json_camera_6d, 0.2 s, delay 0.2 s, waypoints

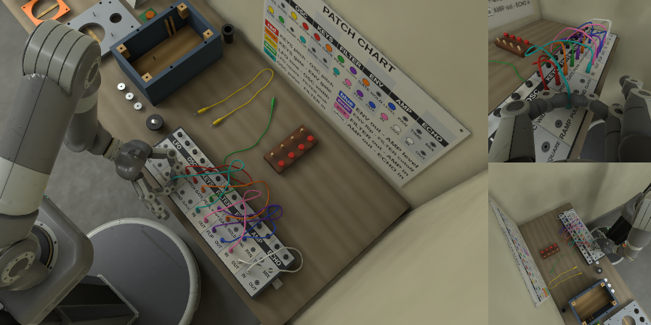R -192 55 1152, 80 47 37, -39 88 -27, 0, tips 0 -13 155, 30 98 175, 0 9 158, -30 98 175. Base. Camera 1184, -2 -32 -95
{"arm": {"position": [-0.192, 0.055, 1.152], "rotation": [0.458, -0.074, -0.886, -0.389, 0.879, -0.274], "gripper": 0.000, "thumb": [0.000, -0.013, 0.155], "index": [0.030, 0.098, 0.175], "middle": [0.000, 0.009, 0.158], "ring": [-0.030, 0.098, 0.175]}, "base": [0.000, 0.000, 0.000]}

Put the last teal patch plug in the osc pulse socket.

{"arm": {"position": [-0.194, 0.055, 1.154], "rotation": [0.452, -0.071, -0.889, -0.395, 0.878, -0.271], "gripper": 0.000, "thumb": [0.000, 0.003, 0.146], "index": [0.030, 0.096, 0.176], "middle": [0.000, -0.016, 0.140], "ring": [-0.030, 0.094, 0.176]}, "base": [0.000, 0.000, 0.000]}
